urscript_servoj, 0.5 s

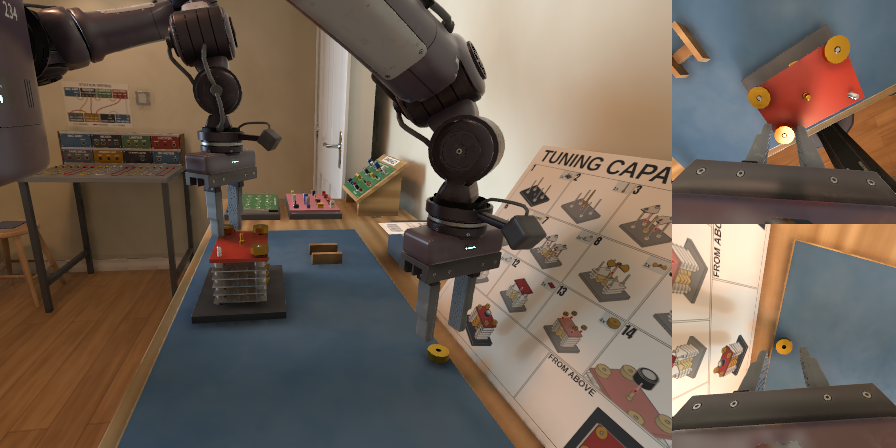R joints 105 19 -134 60 -62 31 -148, 624 -226 910, 0 0 -100, -98 -19 0, 41. L joints 112 22 -109 118 -71 12 141, 381 47 964, 1 0 -100, -68 -73 -1, 32. Torso joints 731. Base. Camera 380 -562 1148, 29 91 -29, 96 -29 4
servoj([1.8295, 0.3337, -2.3312, 1.0530, -1.0769, 0.5359, -2.5765]) # right
rq_move(160) # right
servoj([1.9532, 0.3881, -1.9044, 2.0535, -1.2461, 0.2170, 2.4677]) # left
rq_move(181) # left
set_torso([0.731])
set_base([0.000, 0.000, 0.0000])

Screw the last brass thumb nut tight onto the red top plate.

servoj([1.8316, 0.3334, -2.3313, 1.0532, -1.0788, 0.5375, -2.5771]) # right
servoj([1.9210, 0.3929, -1.8696, 2.0433, -1.2852, 0.2056, 2.8625]) # left
rq_move(255) # left
set_torso([0.730])
set_base([0.000, 0.000, -0.0002])
